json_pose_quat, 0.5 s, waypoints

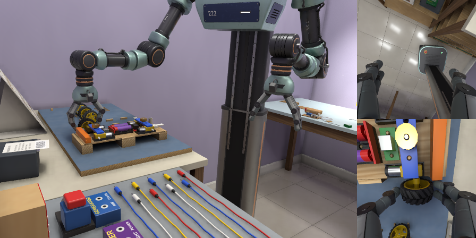R 529 -345 71, -1 0 -100, 94 -35 0, 64, tips 0 -40 145, 12 41 146, -12 41 147. L 257 254 147, 0 0 -100, 0 -100 0, 126, tips 0 75 145, 12 -74 147, -12 -74 147. Base. Camera 1134 504 379, -78 -56 -27, -59 81 4
{"right": {"position": [0.529, -0.345, 0.071], "rotation": [0.002, -0.823, -0.568, 0.002], "gripper": 0.064, "thumb": [0.000, -0.040, 0.145], "index": [0.012, 0.041, 0.146], "middle": [-0.012, 0.041, 0.147]}, "left": {"position": [0.257, 0.254, 0.147], "rotation": [0.001, -1.000, 0.002, -0.001], "gripper": 0.126, "thumb": [0.000, 0.075, 0.145], "index": [0.012, -0.074, 0.147], "middle": [-0.012, -0.074, 0.147]}, "base": [0.000, 0.000, 0.000]}

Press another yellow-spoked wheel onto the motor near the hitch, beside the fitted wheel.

{"right": {"position": [0.525, -0.352, 0.113], "gripper": 0.074, "thumb": [0.000, -0.046, 0.145], "index": [0.012, 0.045, 0.146], "middle": [-0.012, 0.045, 0.147]}}
